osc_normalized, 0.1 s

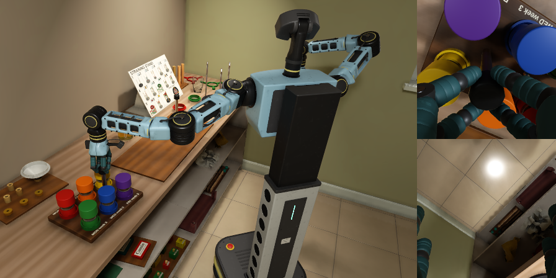R 394 -263 284, 0 0 -100, 0 100 0, 112, tips 19 -66 131, 19 66 131, -19 66 131, -19 -66 131. L 54 752 166, 0 0 -100, -96 29 0, 7, tips 20 11 130, 19 -12 131, -19 -9 130, -19 10 130. Base. Camera -1014 711 927, 81 -29 -51, -30 -95 6

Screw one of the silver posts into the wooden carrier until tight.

[0.000, 0.000, 0.000, 0.000, 0.000, 0.000, -1.00, 0.000, 0.000, 0.000, 0.000, 0.000, 0.000, 0.000, 0.000, 0.000, 0.000, 0.000, 0.000, 0.002, 0.000, 0.006, -0.002, -0.002, -0.142, 1.00, 0.000, 0.000, 0.000, 0.000, 0.000, 0.000, 0.000, 0.000, 0.000, 0.000, 0.000, 0.000, 0.000, 0.000, 0.000]
